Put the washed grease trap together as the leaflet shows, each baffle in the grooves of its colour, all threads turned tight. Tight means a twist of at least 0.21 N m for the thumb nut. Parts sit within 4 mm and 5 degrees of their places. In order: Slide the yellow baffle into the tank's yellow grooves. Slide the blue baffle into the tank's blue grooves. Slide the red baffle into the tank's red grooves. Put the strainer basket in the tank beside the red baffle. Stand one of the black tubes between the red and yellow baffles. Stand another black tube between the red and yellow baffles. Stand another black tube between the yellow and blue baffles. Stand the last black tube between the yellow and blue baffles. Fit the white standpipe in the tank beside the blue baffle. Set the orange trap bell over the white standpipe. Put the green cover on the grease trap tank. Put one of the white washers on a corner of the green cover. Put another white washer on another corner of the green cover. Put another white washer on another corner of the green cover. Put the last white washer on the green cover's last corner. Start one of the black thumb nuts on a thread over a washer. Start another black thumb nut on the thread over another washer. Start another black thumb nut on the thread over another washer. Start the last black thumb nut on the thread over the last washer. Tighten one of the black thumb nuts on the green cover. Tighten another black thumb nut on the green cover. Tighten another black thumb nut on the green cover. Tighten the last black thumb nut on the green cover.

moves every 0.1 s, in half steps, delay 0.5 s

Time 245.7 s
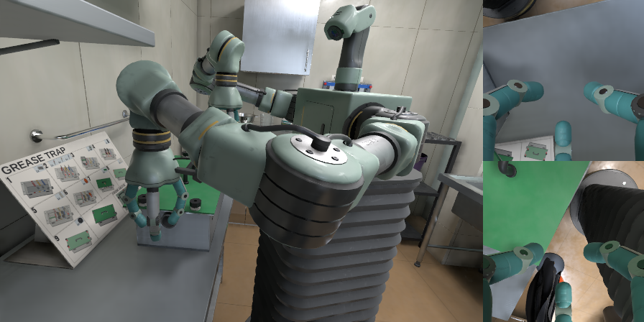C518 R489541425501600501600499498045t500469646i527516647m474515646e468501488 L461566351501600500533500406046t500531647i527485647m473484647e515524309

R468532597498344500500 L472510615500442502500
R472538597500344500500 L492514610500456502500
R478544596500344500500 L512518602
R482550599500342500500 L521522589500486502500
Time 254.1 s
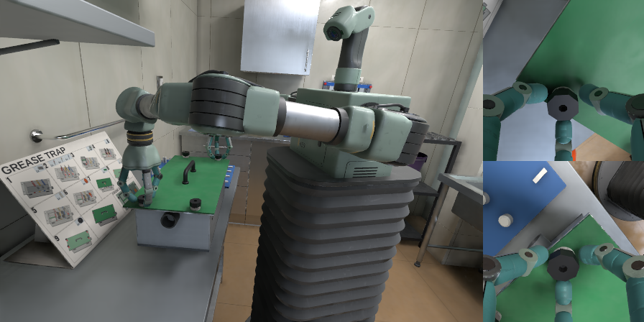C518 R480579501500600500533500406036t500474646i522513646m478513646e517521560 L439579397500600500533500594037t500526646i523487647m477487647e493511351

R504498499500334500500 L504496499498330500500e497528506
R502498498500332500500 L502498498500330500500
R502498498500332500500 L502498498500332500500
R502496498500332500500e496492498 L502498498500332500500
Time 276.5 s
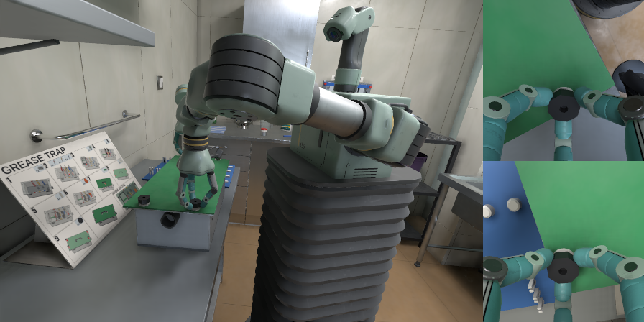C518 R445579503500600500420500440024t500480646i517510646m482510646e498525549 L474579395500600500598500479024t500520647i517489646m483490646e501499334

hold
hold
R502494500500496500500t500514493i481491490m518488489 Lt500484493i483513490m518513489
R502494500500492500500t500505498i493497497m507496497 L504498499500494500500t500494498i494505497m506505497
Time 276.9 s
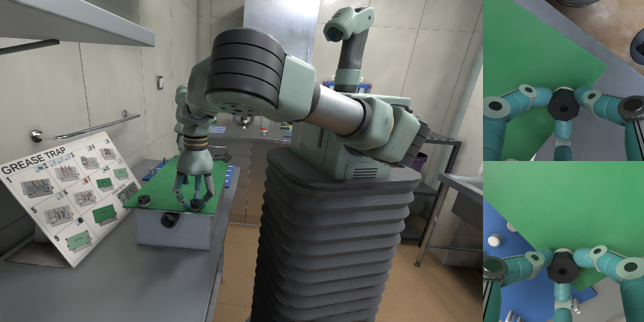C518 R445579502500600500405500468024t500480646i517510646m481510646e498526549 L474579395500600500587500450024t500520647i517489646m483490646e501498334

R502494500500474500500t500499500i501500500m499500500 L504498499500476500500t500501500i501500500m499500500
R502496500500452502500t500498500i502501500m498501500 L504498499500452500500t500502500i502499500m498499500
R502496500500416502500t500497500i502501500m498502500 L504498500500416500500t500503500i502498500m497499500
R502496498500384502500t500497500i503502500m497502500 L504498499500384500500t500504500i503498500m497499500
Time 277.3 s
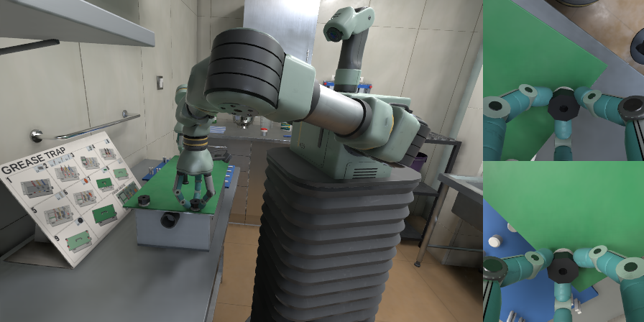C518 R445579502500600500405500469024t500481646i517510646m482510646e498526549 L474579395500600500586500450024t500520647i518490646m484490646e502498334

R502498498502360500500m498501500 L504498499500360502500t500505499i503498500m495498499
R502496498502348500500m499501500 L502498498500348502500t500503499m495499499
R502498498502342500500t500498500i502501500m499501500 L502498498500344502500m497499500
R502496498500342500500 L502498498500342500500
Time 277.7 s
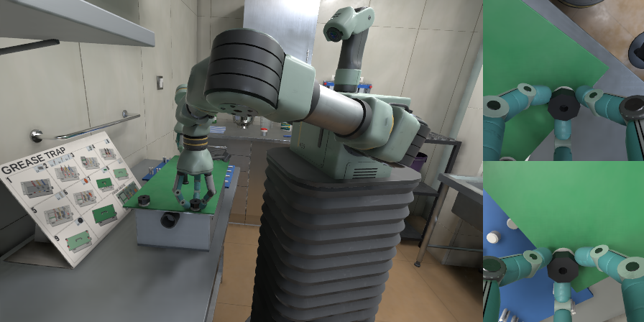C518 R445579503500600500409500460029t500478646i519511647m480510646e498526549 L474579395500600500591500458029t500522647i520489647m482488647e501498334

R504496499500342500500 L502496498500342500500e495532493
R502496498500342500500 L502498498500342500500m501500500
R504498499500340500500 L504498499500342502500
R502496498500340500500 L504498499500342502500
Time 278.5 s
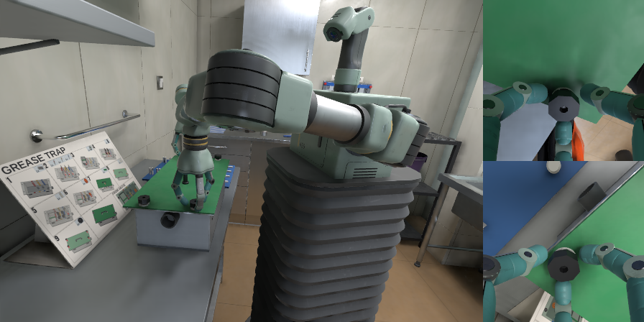C518 R445579503500600500531500405037t500474646i523513647m477513646e498522549 L474579395500600500551500586038t500527646i523487647m476486647e501504332

R504498499500340500500 L502498498500342500500
R502498498500340500500 L504496499500342500500e496544500
R502496498500340500500 L504498499500340500500
R502496498500342500500 L504498499500340500500
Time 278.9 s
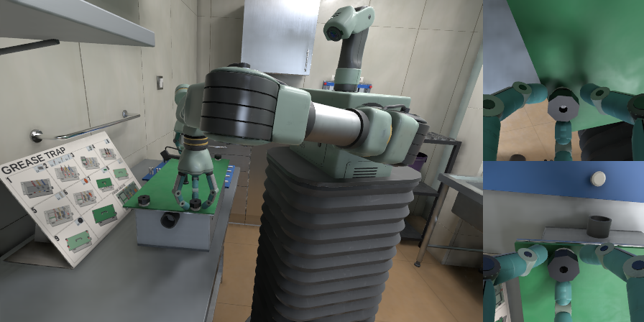C518 R445579503501600500591499459037t500474646i523513647m477513646e498519549 L474579395500600500471500596038t500527646i523487647m477486647e500509331

R502494498498342500500 L502498498500342500500
R504496499498342500500e495482493 L502498498498342500500
R504496499500342500500 L502498498498342500500
R504496499500340502500 L504498500498342500500
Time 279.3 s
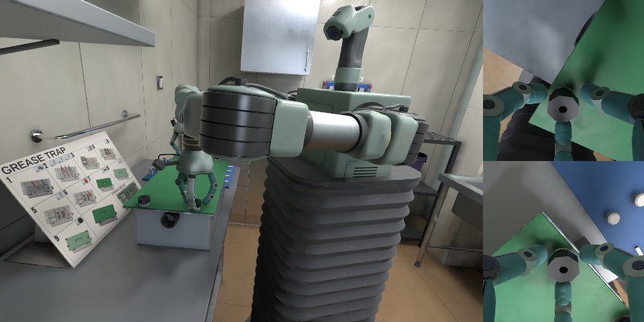C518 R445579503501600500592499540037t500474646i523513647m477513646e498517548 L474579395501600500410500544038t500527646i523487647m477486647e500514330

R502496498500340502500 L502498500500342502500
R502496498500340500500 L502498498500342502500
R502498498500342500500 L502498498500340502500
R502496498500342500500 L504498499500340500500
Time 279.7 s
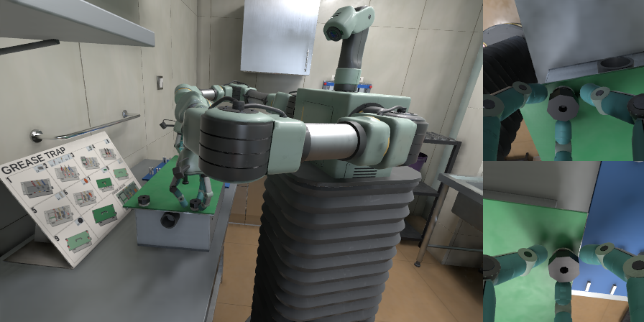C518 R445579503501600500533499594037t500474646i523513647m477513646e498515548 L474579395501600500407501463038t500527646i523487647m477486647e500520330

R502496498500342500500 L504498499500340500500
R504496499500348500500 L504498499500350500500e501552512
R504496499500386500500 L502496498500388500500
L502498498500432500500
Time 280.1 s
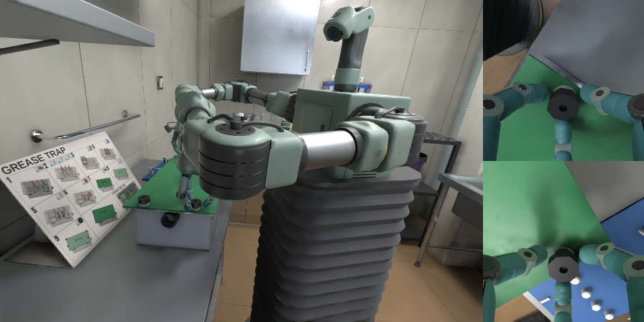C518 R445579503500600500452500588037t500474646i523513647m477513646e498513548 L474579395500600500464500407038t500527646i523487647m477486647e499527330

hold
hold
L504498499
hold
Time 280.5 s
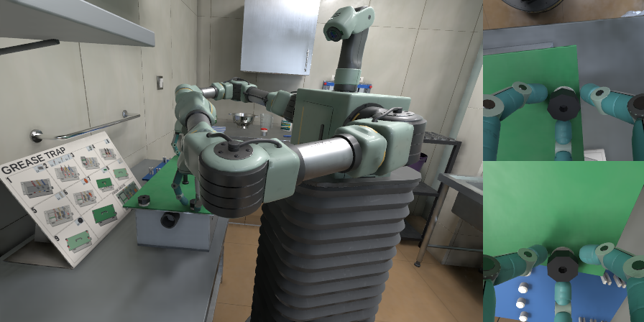C518 R444579503500600500403500525037t500474646i523513647m477513646e498511548 L474579395500600500545500410038t500527646i523487647m477486647e500534331

hold
R502496498500502500500t500503500i497498500m503499500 L502498498500504500500t500496500i496502500m503502500
R502498498500510500500t500504500i496497500m504498500 L502498498500510500500i496503500m504503500
R502498498500530500500t500504500m504498500 L502498498500532500500t500496500i496503500m504503500
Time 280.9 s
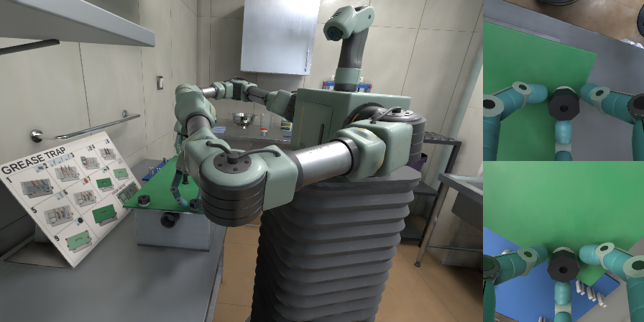C518 R445579503500600500400500496037t500474646i523513647m477513646e499511548 L474579395500600500569500427038t500527646i523487647m477486647e500537332

R504498499500556500500t500504500i496498500m504498500 L502496498500558500500t500496500i496503500m504503500
R504496499500594500500t500504500i496498500m501500500 L502496498502596500500t500501500i496502500m504502500
R502496498500628500500t500499500i495498500m499500500e496504498 L502496498502628500500t500499500i499500500m501500500
R502498498500650500500t500507497i491495496m509494496 L504498499502650500500t500492497i490507495m510504495
R502498498502662500500t500513494i483491490m517490491 L504498499500662500500t500484493i481512488m519510489
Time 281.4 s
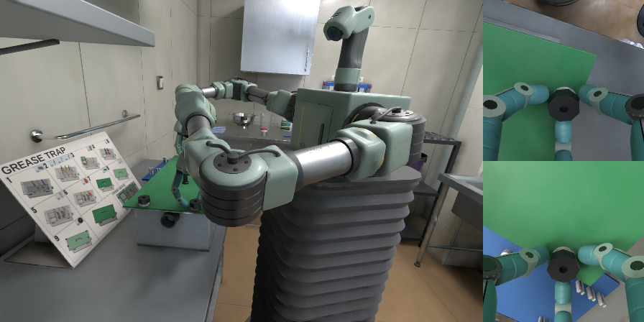C518 R445579503500600500400500497033t500476646i521512647m479512646e498511548 L474579395500600500568500426033t500524646i521488647m479488647e500537332

R504498499502666500500t500517492i479490487m521488488 L502498498500666500500t500480490i475517483m525514484
R504496499500668500500t500515493i481492489m518489490 L502496498500668500500
R504496499500668500500t500514494i481493490 L502496498500668500500t500484492i480516487m521512488
R504496499500670500500t500515493i478492488m520486489 L502496498502670500500t500482491i478517485m522513486
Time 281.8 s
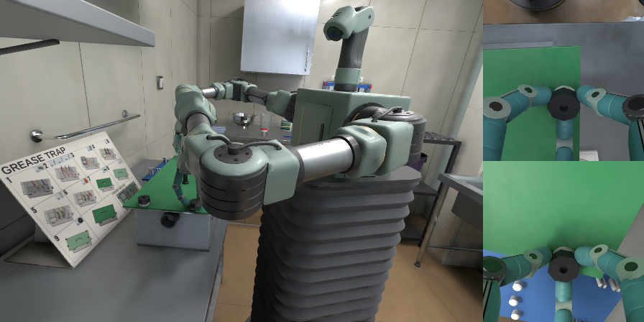C518 R445579503500600500406500535029t500478647i519510647m480512647e498512548 L474579395500600500533500406029t500524647i518488647m481490647e500533331

R504496499500670500500t500517492i475491486m522485487 L502496498502670500500
R504496499500670500500t500518491i474490484m522484485 L502496498502670500500e502460500
R504496499500668500500e496508498 L500496498502670500500
R504496499500668500500i474491484 L500496498500670500500
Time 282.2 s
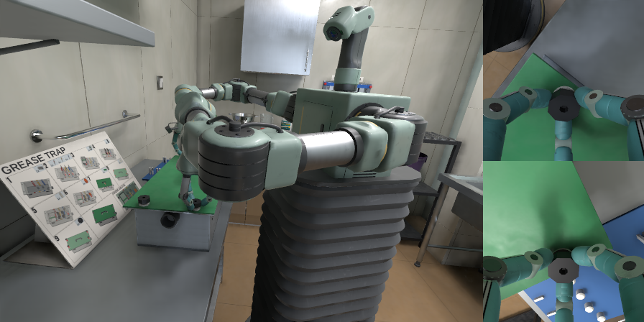C518 R444579503500600501464500593024t500480646i518507646m482511646e498513548 L474579395501600500451500413024t500521646i516488646m483490645e499525330

R504494499500668500500 L500496498500670500500
R504496497500668500500 L500496498502670502500
R504496497500668500500 L500496498502670500500
R504496497500670500500 L500496500502670500500
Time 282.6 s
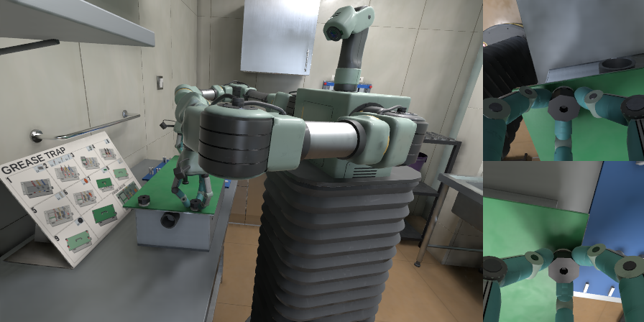C518 R444579503500600500550500587024t500480646i518508646m483511646e498516548 L474579395501600500402501482024t500521646i516488646m484490645e500518330

R502494496500670500500i473492485m522484486 L500496500500670500500
R502496496500670500500 L502496500502670500500
R502496496500668500500 L502496500502670500500
R502496496500668500500 L502496500502670500500
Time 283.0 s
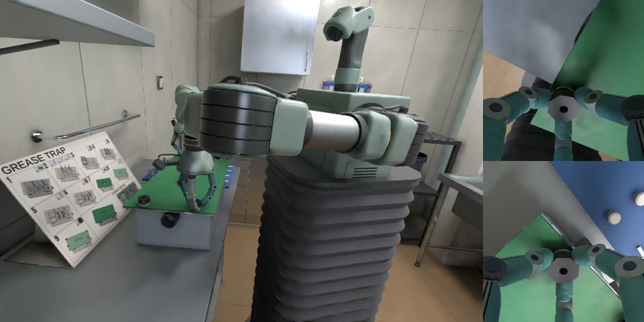C518 R444579503500600500598500517024t500480646i518507646m483511646e498517549 L474579395501600499424501565024t500520645i516488646m483490645e500512331

R502496496500668500500 L502496500500670500500
R500496496500668500500 L502496500500670500500e499482510
R500496496500668500500 L502496500500670500500
R500496496500668500500 L504496500502670500500
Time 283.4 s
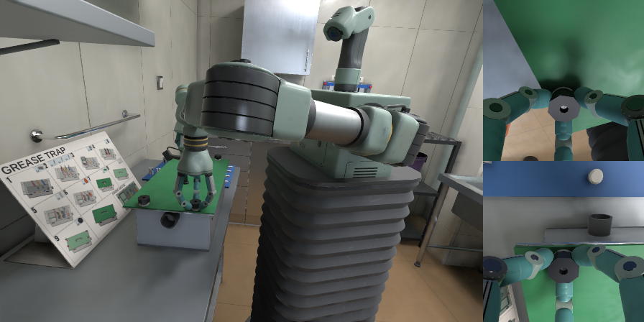C518 R445579503500600499576500435024t500480646i517508646m482511646e499520549 L474579395500600499502501600024t500520645i516488646m483490645e500506332

R500496496500668500500 L504496500502670500500i479518485
R500496498500660500500i473493485m522483486e491510493 L504496500500662500500
R500496498500620500500 L504496500500620500500
R500496498500572502500 L504496499500572500500
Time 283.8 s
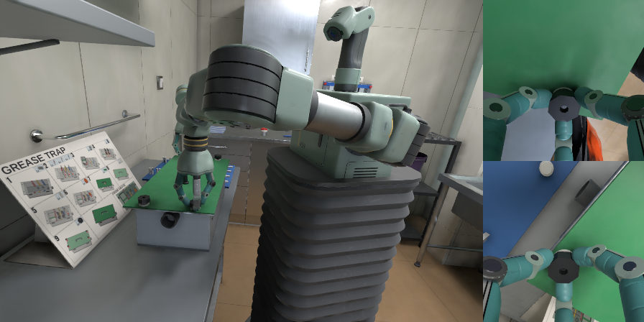C518 R445579503500600500498500400024t500480646i517508646m482511646e499523549 L474579395500600500579500562024t500521645i515488646m483490645e501502333

L504496499
R500494500500512502500
hold
hold
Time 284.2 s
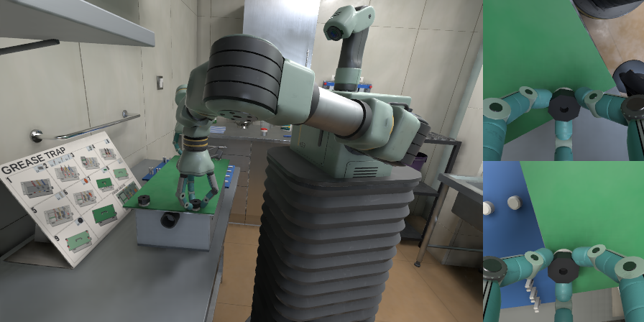C518 R445579503500600500423500437024t500480646i517508646m482511646e498526549 L474579395500600500598500479024t500521645i516488646m483490645e501499333

R500496500500498500500t500514494i481492490m518488490 L504496499500498500500t500486494i483513490m517510491
R500496500500492500500t500505498i493498497m507496497 L504496499500494500500t500495498i494505497m506504497
R500496500500474500500t500499500i500501500m499500500 L504496499500476500500t500501500i501500500m499500500
R500496500500452502500t500498500i501501500m498501500 L504496499500454500500t500502500i502499500m498499500
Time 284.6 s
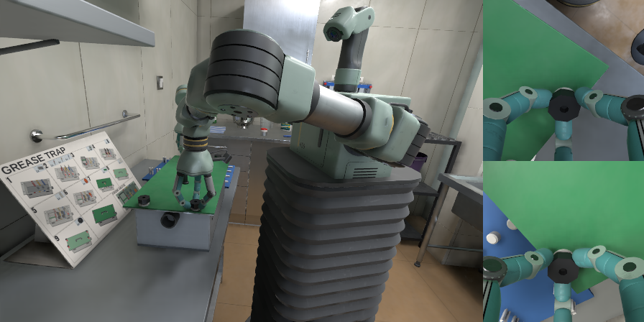C518 R445579502500600500407500464024t500480646i516509646m481510646e498526549 L474579395500600500587500450024t500521645i516488646m483490645e501498334

R500496500500414502500t500497500i502502500m497501500 L504496499500416500500t500503500i502499500m498499500
R502496500500382502500t500497500i503502500m497502500 L502498498500382500500t500503500i502499500m498500500
R502496498500358500500t500498499i502501499 L502498498500356500500
R502496498500346500500t500500499m499501500 L502498498500344500500t500500499m499500499
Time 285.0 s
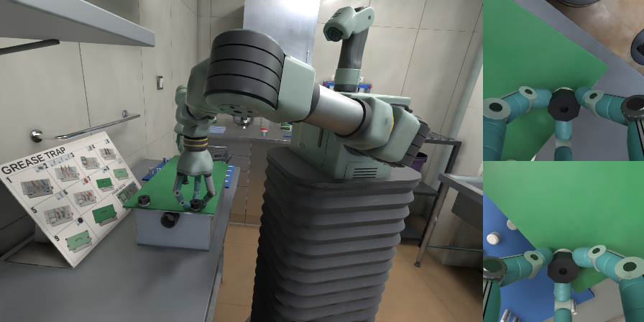C518 R445579502500600500407500463025t500479646i517509646m481510646e498526549 L474579395500600500587500451026t500521646i516488646m483490646e501498334

R504496497502342500500 L502498498500340500500t500501500i503499500m498499500
R502496496500340500500i502501500 L502498498500338500500i503500500
R502496498500338502500t500499501m500501500 L502498498500338502500i503500500
R502498498500338500500t500498501 L504498499500338500500t500501501m498499501
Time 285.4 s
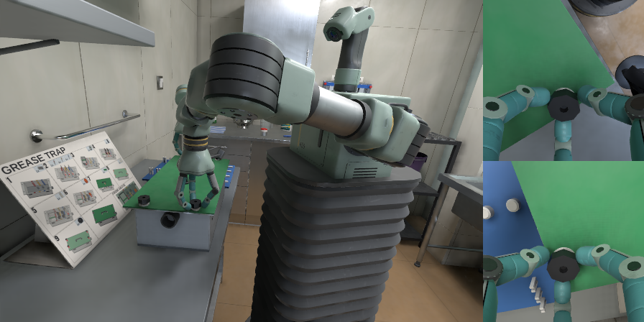C518 R445579503499600499431499427033t500475646i520512646m477512646e498525549 L474579395500600500600500492032t500525646i519487647m480488646e501499333

R504496499500340500500i501501501 L504498499500338500500
R504496499500340500500 L504498499500336500500m499499500
R504496499500340500500e495480495 L502498498498336500500e495538495
R502496498500338500500t500499500 L502498498498336500500
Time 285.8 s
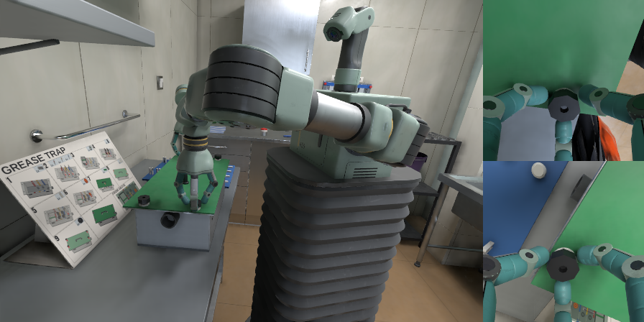C518 R445579503500600500506500400034t500476645i522512646m477512646e498523549 L474579395500600500573500568035t500526646i522486647m478488646e501502333

R502496498500338502500 L502498500500338500500
R502498498500340500500 L502498498500338502500
R502498498500340500500 L504498499500338502500
R502496498500340500500 L504496499500338500500
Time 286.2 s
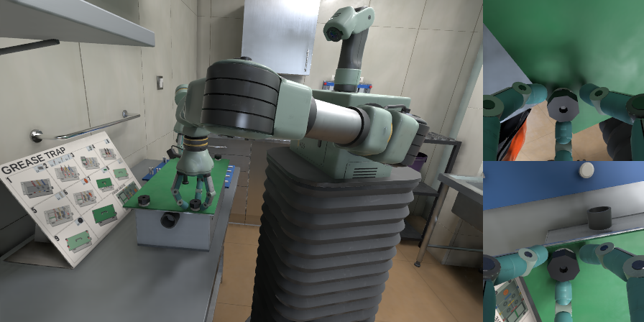C518 R445579503501600499578499438037t500474646i523513647m477513646e498521549 L474579395500600500497500600037t500527647i523486647m477487647e501506331

R504496499500340500500 L502496498500338500500
R504496499500340500500 L502498498500338500500
R504496499500338500500 L502498498500336500500
R502496498500338500500 L504498499500336500500
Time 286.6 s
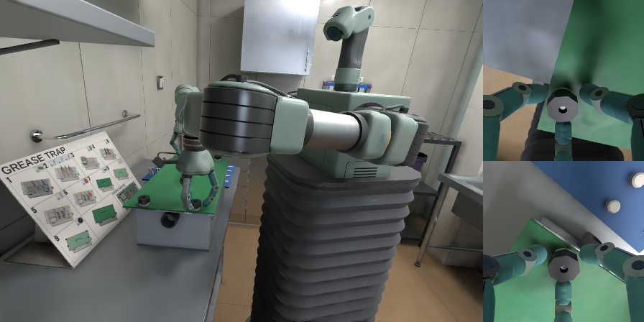C518 R445579503501600500599499517037t500473646i523513647m477513646e498518548 L474579395500600500423500564038t500527647i523486647m477486646e500512331

R502496498498338500500e495482493 L504498499500336500500
R502498498498340500500 L504498499500338500500
R502496498500340500500 L502498498500338500500e497552510
R502496498500340500500 L502498500500338500500
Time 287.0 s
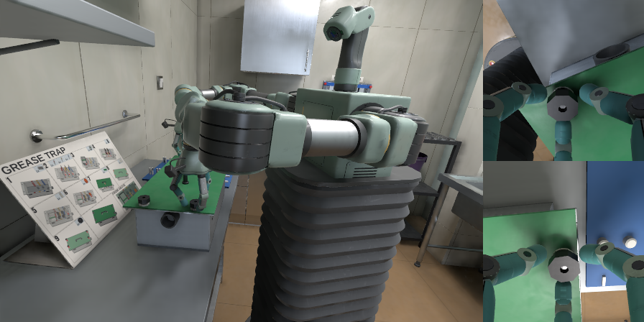C518 R445579503501600501554499584037t500473646i523513647m477513646e498516548 L474579395500600500401500485038t500527647i523486647m477486646e500517330

R504496499500340500500 L502498500500338500500
R504496499500346500500 L502498498500344500500
R504498499500386500500 L502498498500384500500
R502496498500430500500 L504498499500430500500
